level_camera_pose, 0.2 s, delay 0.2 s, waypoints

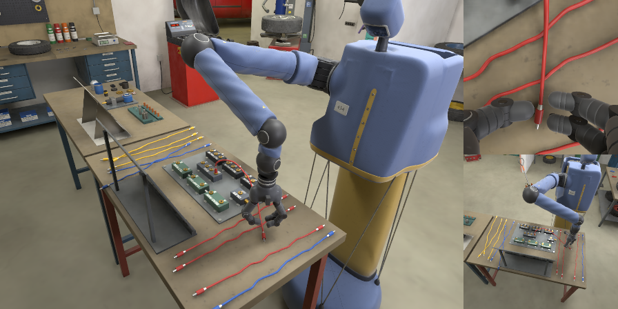R 121 791 851, 0 100 0, 100 0 8, 15, tips 0 -20 159, 15 18 160, -15 19 160. Base. Camera 830, 1 51 86, 100 -1 0
R530698463500600500600500508015t500500500i500500500m500500500 B500500500

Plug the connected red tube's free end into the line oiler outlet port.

R530703463500600499599500512016 B500501500
